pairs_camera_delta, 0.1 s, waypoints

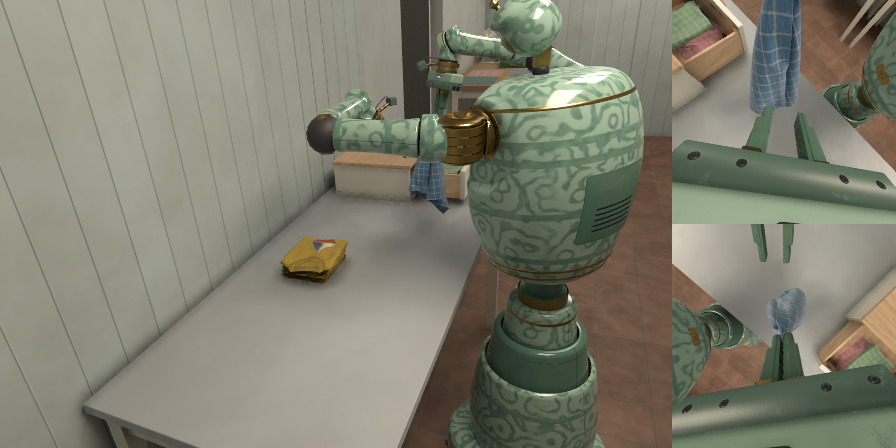R 316 -340 1544, -12 94 31, -49 -33 81, 2. L 204 -222 1537, 70 57 43, 21 42 -88, 29. Base. Camera 1558, -9 -90 -43

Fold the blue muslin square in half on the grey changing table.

R: position x=+1 y=-5 z=-1 rotation rx=+1.1 ry=+0.6 rz=-1.5 grip=+3 | L: position x=-6 y=+8 z=-1 rotation rx=+0.7 ry=-2.6 rz=-5.1 grip=+2 | base forward=+0 left=+0 turn_left=+0.0
